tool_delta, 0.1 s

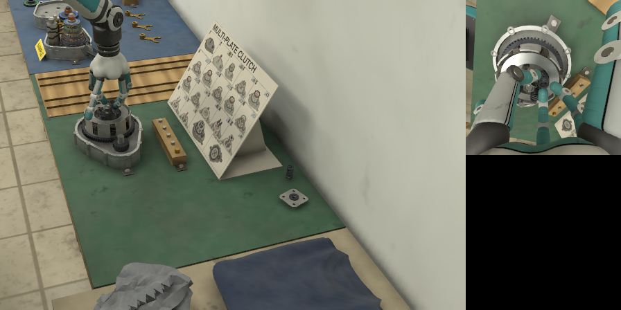R -285 938 1551, 0 100 0, 100 0 -8, 23, tips 0 -19 147, 110 -36 131, 12 16 146, -12 16 147, -109 -35 133. Base. Camera 1859, 3 58 81, 100 -6 0

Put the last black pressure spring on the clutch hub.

R500501497500500500501t500500500i502500499m499500500r500500500l496499497
